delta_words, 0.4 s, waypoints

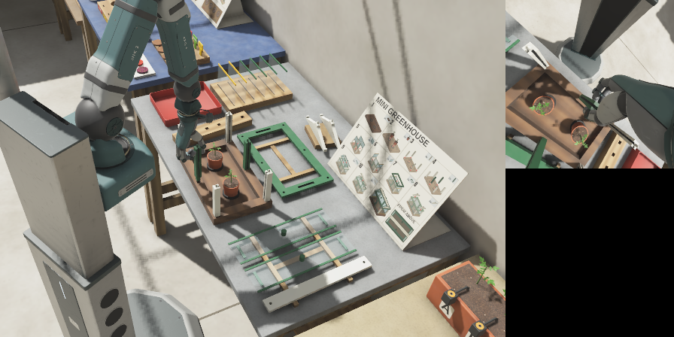R -106 1074 1229, 55 79 27, -71 61 -35, 6, tips 16 49 119, 23 68 93, 4 73 97. Base. Camera 1233, 3 68 73, 100 -5 0

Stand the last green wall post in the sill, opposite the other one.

R left 1 down 6 near 1 tipaway 2 cw 3 tipright 1 close 6t500509496i500499500m500499500 B500500500
